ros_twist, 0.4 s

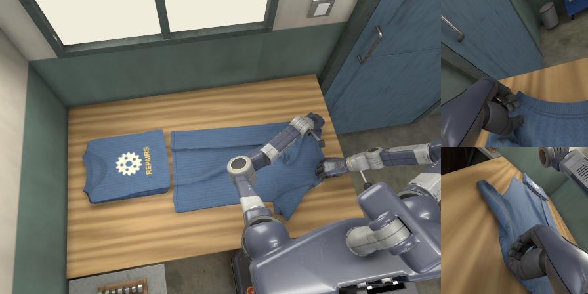R 332 -160 14, 3 18 -98, 17 97 18, 0, tips 16 42 122, 21 56 125, 4 56 125, -12 51 122, -28 54 110. L 546 -178 17, 5 -9 -99, -50 86 -10, 13, tips 15 -33 124, 21 -60 125, 4 -61 125, -13 -62 122, -28 -63 109. Base. Camera 3 360 1314, 38 -8 -92, -17 -99 2

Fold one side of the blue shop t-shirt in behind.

right_twist: {linear: {x: -0.001, y: -0.007, z: 0.001}, angular: {x: 0.00, y: 0.00, z: 0.00}}
right_gripper: {position: 0.005}
right_thumb: {thumb_x: 0.000, thumb_y: 0.000, thumb_z: 0.000}
right_index: {index_x: 0.000, index_y: 0.000, index_z: 0.000}
right_middle: {middle_x: 0.000, middle_y: 0.000, middle_z: 0.000}
right_ring: {ring_x: 0.000, ring_y: 0.000, ring_z: 0.000}
right_little: {little_x: 0.000, little_y: 0.000, little_z: 0.000}
left_twist: {linear: {x: -0.001, y: -0.006, z: 0.002}, angular: {x: 0.00, y: 0.00, z: 0.00}}
left_gripper: {position: 0.013}
left_thumb: {thumb_x: 0.000, thumb_y: 0.000, thumb_z: 0.000}
left_index: {index_x: 0.000, index_y: 0.000, index_z: 0.000}
left_middle: {middle_x: 0.000, middle_y: 0.000, middle_z: 0.000}
left_ring: {ring_x: 0.000, ring_y: 0.000, ring_z: 0.000}
left_little: {little_x: 0.000, little_y: 0.000, little_z: 0.000}
cmd_vel: {linear: {x: 0.000, y: 0.000}, angular: {z: 0.000}}
